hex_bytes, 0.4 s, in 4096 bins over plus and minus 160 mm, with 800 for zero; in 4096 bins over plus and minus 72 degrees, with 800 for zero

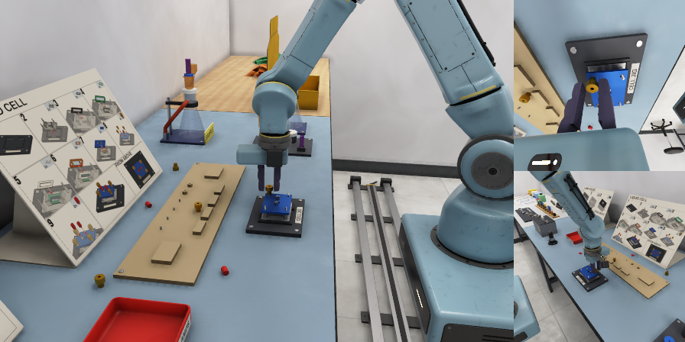R 40 398 840, 1 100 0, 100 -1 -3, 20. Base. Camera 459, 0 40 92, 100 -1 0

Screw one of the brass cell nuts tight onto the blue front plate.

8547E17FF8018112FFB86800800800
